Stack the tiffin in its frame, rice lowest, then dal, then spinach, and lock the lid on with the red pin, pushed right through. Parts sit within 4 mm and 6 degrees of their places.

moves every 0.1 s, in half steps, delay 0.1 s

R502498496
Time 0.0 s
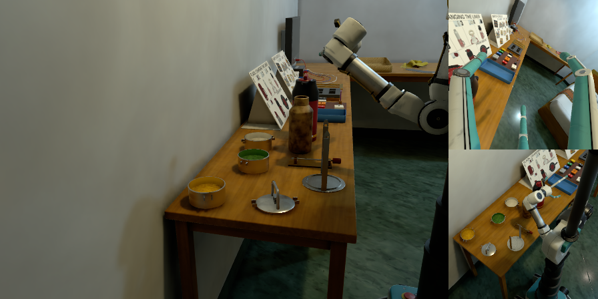C520 R612540619525532591596500473175t500404700i583548700m417548700e649576514

R499498497502494496500t500506500i495497500m505497500
R496498500503486493500t500512500i490494500m510494500
R488498504504472484500t500511500i490494500m510494500
R482498508507458477500t500511500i491495500m509495500
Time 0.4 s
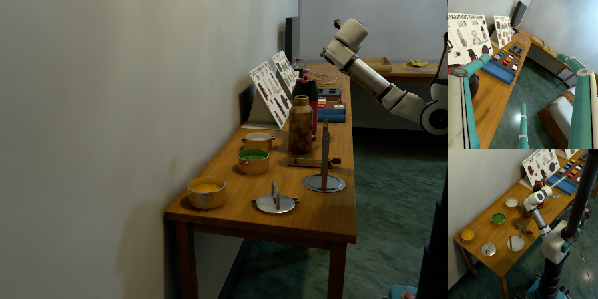C520 R611540620520530593598497480156t500416700i573542700m427542700e653576514

R473498508509446469500t500501500i499499500m501499500
R468498508512438466500t500513502i484491503m516491503e625510539
R462498508510434465500t500502500i498499500m502499500e629504554
R458498508510432465500t500502499i499500499m501500499e627498568
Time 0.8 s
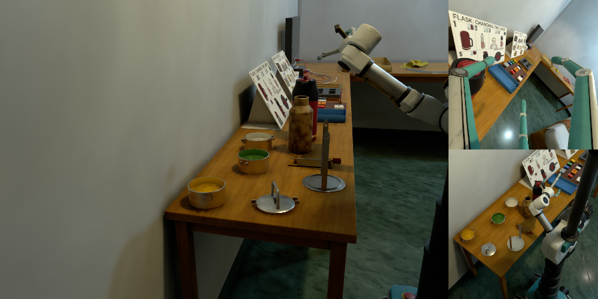C520 R604539622493523597597478512131t500426701i562536702m438535702e672578519

R451498508508430466500t500507500i491495500m509495500e617490579
R445500507506430466500t500525501i468482500m532482500e607482597
R439500505504432465500t500504500i496498500m504498500e595474615
R434500503502432464500t500488498i516509498m484509498e580464635
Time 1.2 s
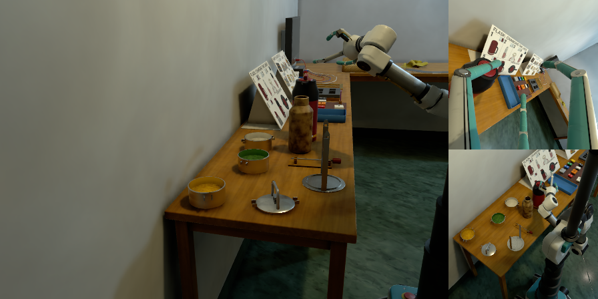C520 R594540623464523590582461542093t500442701i543525701m457525701e686577529

R428502500500434463500e565454651
R425502499499434461500e546444665
R421504497498436458500t500498500e526430676
R416506493498438454500e503418679
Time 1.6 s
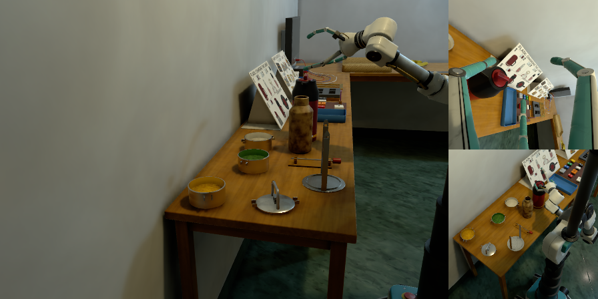C520 R580541623439533572550446567137t500425699i565538700m435537700e696570553

R411506491499442452500e479408680
R408508487498444447500e456398672
R407512485499446445500e435390661
R406512480500448444500
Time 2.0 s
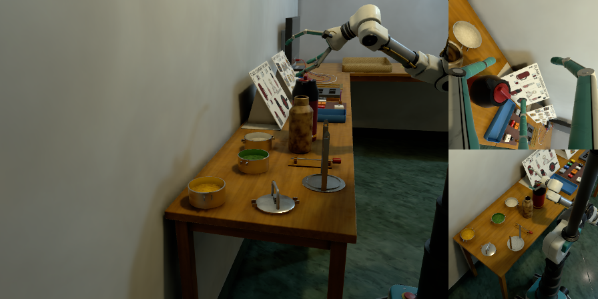C520 R564544620430552550509437577138t500424699i565538699m435538700e693557583

R407516479501450442500
R407518479501452440500e368414588
R408522477502454438500e347436555
R408524472502454438500e332452528
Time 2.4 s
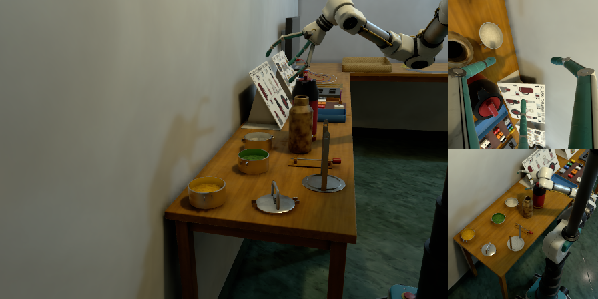C520 R547550615443576530461442571138t500424699i565538699m435538699e668537606

R407528468502456438500
R409532464500456437500
R410540460499456439500
R414548457497454440500
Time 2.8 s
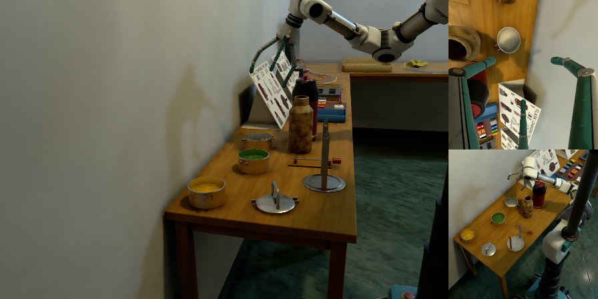C520 R533557609468593520426463556138t500424699i565538699m435538699e638530604

R428558455496454446500
R445566455498454454500
R464564461499462467500
R482554471500472478500
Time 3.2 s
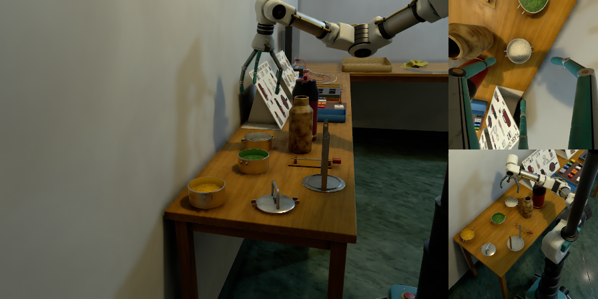C520 R525567602490599513408486537138t500424699i565538699m435538699e621526598

R495534481503482488500
R502518490
hold
hold
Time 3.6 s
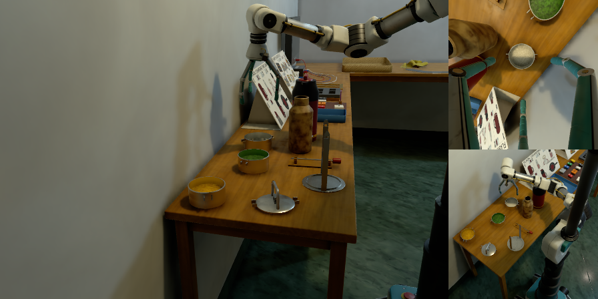C520 R524574600497599514404493527138t500424699i565538699m435538699e615526594

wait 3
R502496496
R502494494
hold
R502494494
hold
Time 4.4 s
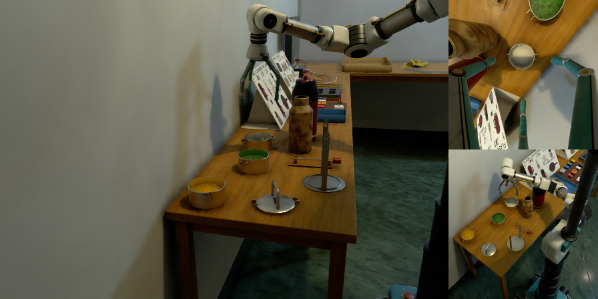C520 R524573599497599514404493527138t500424699i565538699m435538699e615526594

hold
hold
R502504496e498510495
R502518496e496532490
R502538496e495556485
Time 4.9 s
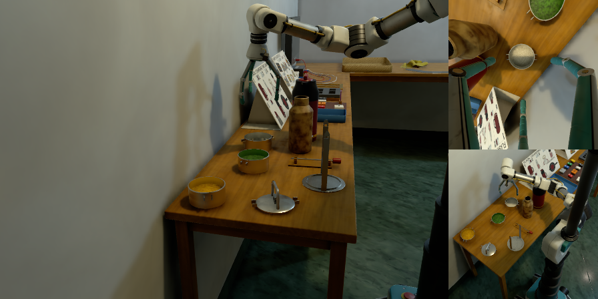C520 R524574599496599514404493527138t500424699i565538699m435538699e615526594

R503556497e494572482
R503564499e496576483
R501560498e495572485
R501556498e495568487
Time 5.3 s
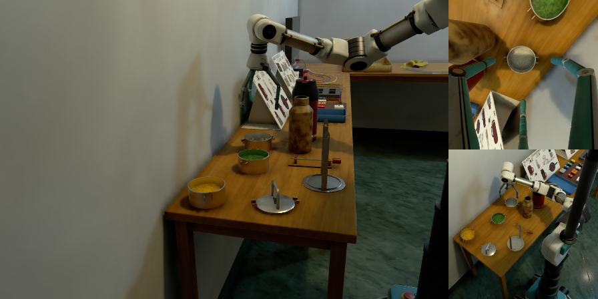C520 R524583599496599513404493527138t500424699i565538699m435538699e615537591

R502550496e494564489
R502546496500500500500e493562491
R502548496e493564491
R503546499e491566490
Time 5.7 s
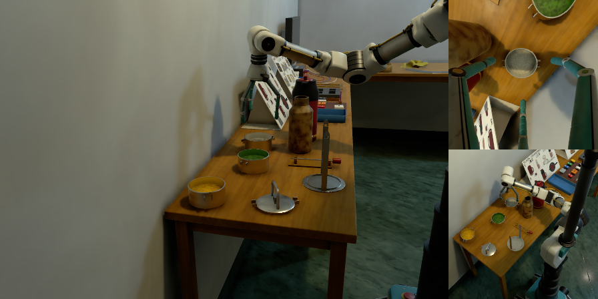C520 R524592599497599513404493527138t500424699i565538699m435538699e614548589

R503540499e489566489
Re489550489
hold
hold
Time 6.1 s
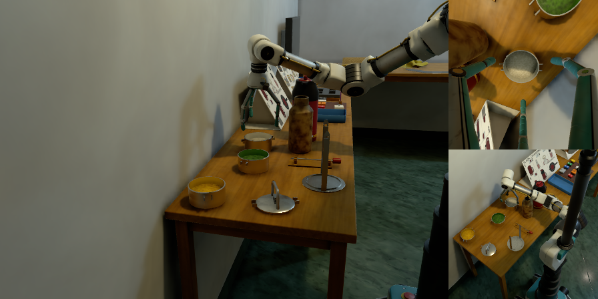C520 R524599599497599513404493527138t500424699i565538699m435538699e613559587

hold
hold
hold
R504514502e509498510
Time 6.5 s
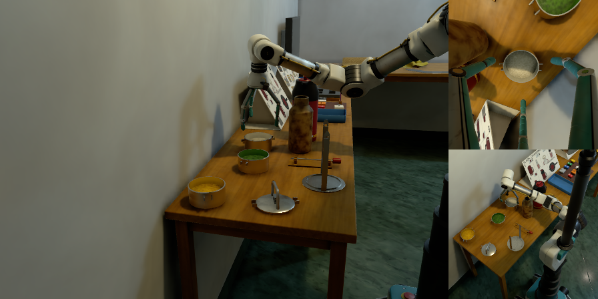C520 R524599599497599513404493527138t500424699i565538699m435538699e612560587

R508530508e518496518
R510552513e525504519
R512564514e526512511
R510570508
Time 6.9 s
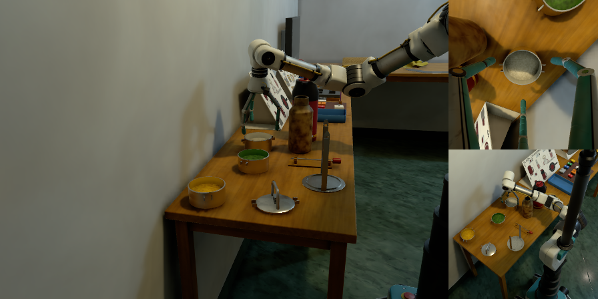C520 R525605601497599513404493527138t500424699i565538699m435538699e614560589

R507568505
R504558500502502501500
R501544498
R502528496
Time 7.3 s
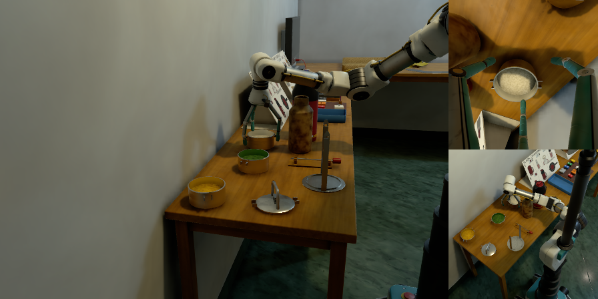C520 R525615602497599514404493527140t500424699i565538699m432539699e618563588

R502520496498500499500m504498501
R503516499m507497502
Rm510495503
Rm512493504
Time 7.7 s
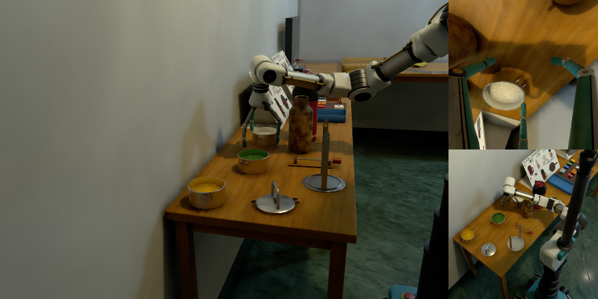C520 R525617602496599516404491527144t500424699i565538699m428544697e618565588

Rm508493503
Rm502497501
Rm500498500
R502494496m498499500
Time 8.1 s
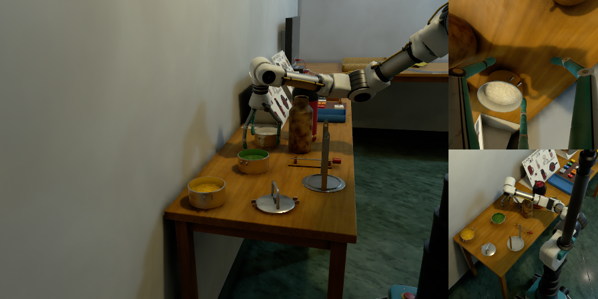C520 R526619602497599514404493527136t500424699i565538699m438537700e618565588

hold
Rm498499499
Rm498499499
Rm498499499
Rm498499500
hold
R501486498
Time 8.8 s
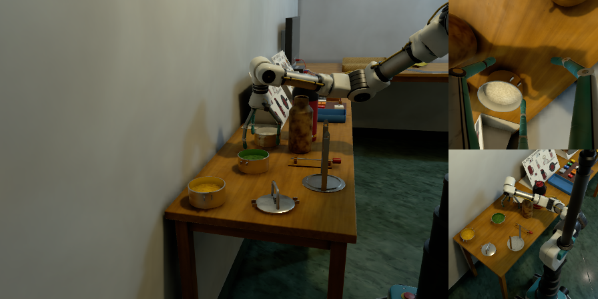C520 R526618602497599514404493527138t500424699i565538699m435537700e618565588

R502466496m499499500
R501434498
R501400498500498500500e483464519
R499386508498486499500m501500500e486438540
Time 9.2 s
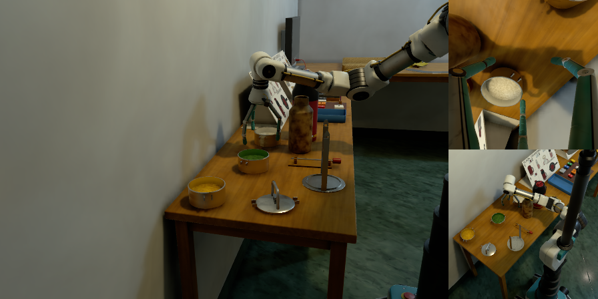C520 R525612602497599514404493527139t500424699i565538699m434537700e618564588

R494394524494468498500m501501500e491414557
R492422544493452497500e497410559
R490458565489438495500e500424546
R503488571490430494500e507446535
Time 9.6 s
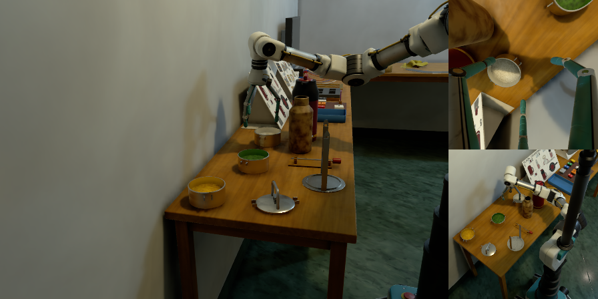C520 R524596606496599511401495509138t500424699i565538699m435537700e616552596

R527504565490426494500
R550508551492428492500
R564506533492432492500
R561504519494442493500
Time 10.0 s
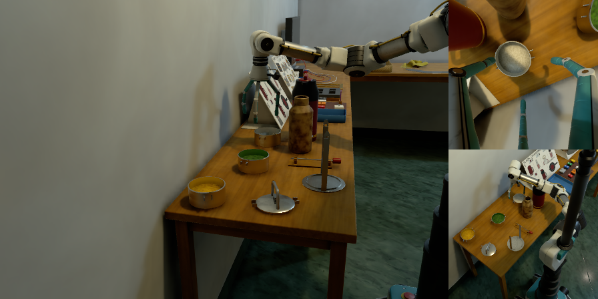C520 R528597617497600503405498468138t500424699i565538699m435537700e619544602

R547502507495458496500
R532500500497474497500
R516498498499486497500
hold
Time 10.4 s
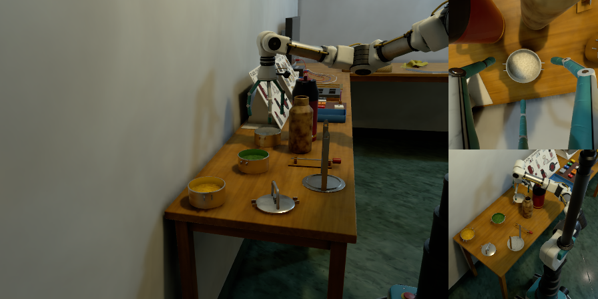C520 R536598619500600500416500446138t500424699i565538699m435537700e626544607

hold
hold
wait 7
R503500499
hold
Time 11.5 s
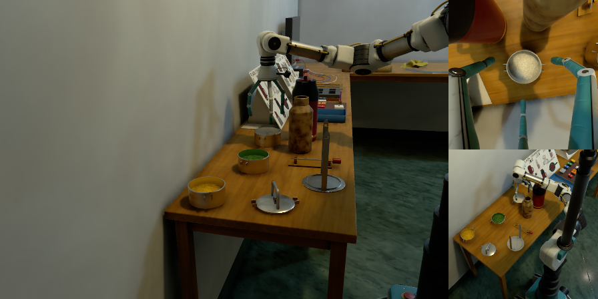C520 R536597619500600500417500445138t500424699i565538699m435537700e626543607

hold
hold
hold
R502514496
R503532497
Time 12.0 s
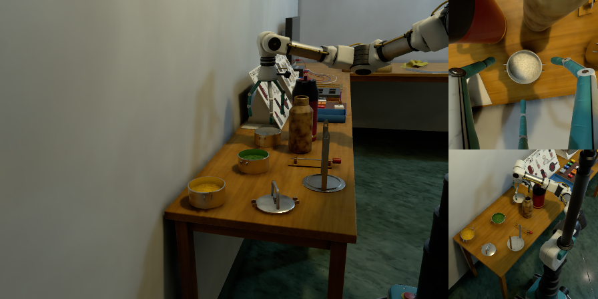C520 R536598619500600500417500445138t500424699i565538699m435537700e626544607

R504554495
R506566496
R504572495
R503570497
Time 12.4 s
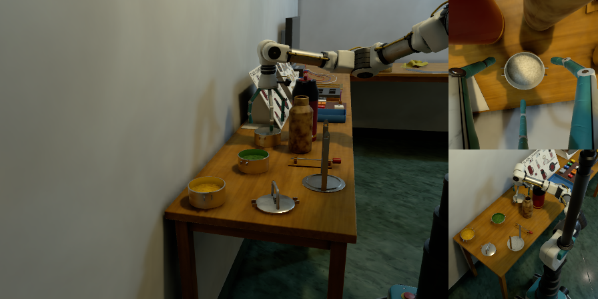C520 R537609619500600500417500445138t500424699i565538699m435537700e628548606

R502558496
R502544496
R503526497
R503512499
